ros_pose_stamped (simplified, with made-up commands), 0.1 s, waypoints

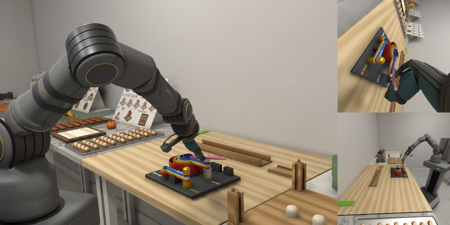R 467 -255 117, 28 -43 -86, 83 56 -1, 9, tips 13 24 90, 15 54 92, 5 37 53. Base. Camera -445 -569 444, 90 40 -19, 40 -92 -6
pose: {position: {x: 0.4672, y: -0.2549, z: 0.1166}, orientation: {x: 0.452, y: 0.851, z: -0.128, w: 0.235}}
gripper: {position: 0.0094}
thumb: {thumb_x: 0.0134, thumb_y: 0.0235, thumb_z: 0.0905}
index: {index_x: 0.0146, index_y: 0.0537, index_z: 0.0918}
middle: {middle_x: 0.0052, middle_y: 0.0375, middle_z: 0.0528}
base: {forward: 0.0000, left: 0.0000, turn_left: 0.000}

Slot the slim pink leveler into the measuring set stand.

pose: {position: {x: 0.4906, y: -0.2615, z: 0.1253}, orientation: {x: 0.591, y: 0.783, z: -0.116, w: 0.154}}
gripper: {position: 0.0000}
thumb: {thumb_x: 0.0145, thumb_y: 0.0308, thumb_z: 0.0871}
index: {index_x: 0.0158, index_y: 0.0454, index_z: 0.0881}
middle: {middle_x: 0.0052, middle_y: 0.0375, middle_z: 0.0527}
base: {forward: -0.0010, left: 0.0000, turn_left: 0.000}
